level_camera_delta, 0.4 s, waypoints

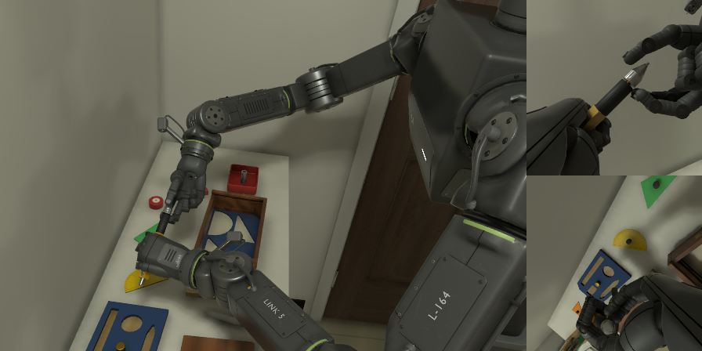R -109 529 620, -17 -2 -99, -7 100 -1, 23, tips 12 21 105, 20 57 105, 5 58 105, -9 35 48, -18 34 44. L -141 602 584, -47 69 55, 82 57 0, 17, tips -11 -6 100, 17 -35 53, 4 -35 54, -8 -32 46, -18 -31 47. Base. Camera 1516, 7 57 82, 99 -12 0

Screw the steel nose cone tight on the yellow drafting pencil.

R499500500522442604502t500499500i500501500m500500500r500499505l501499503 L500500500500500500501t500501500i500499499m500499499r500499501l500497497 B500500500
